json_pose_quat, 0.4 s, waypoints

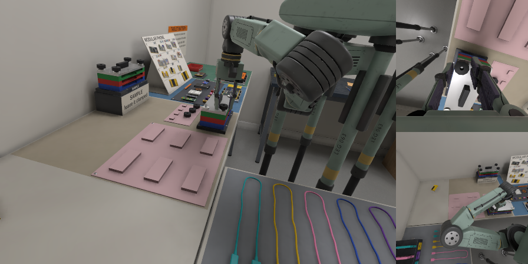R 407 -147 110, 0 0 -100, 89 -46 0, 38. Base. Camera 867 466 381, -45 -76 -46, -88 47 9
{"arm": {"position": [0.407, -0.147, 0.110], "rotation": [0.000, 0.856, 0.517, -0.001], "gripper": 0.038}, "base": [0.000, 0.000, 0.000]}

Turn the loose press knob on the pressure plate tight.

{"arm": {"position": [0.406, -0.147, 0.110], "rotation": [0.001, 0.544, 0.839, 0.000]}}
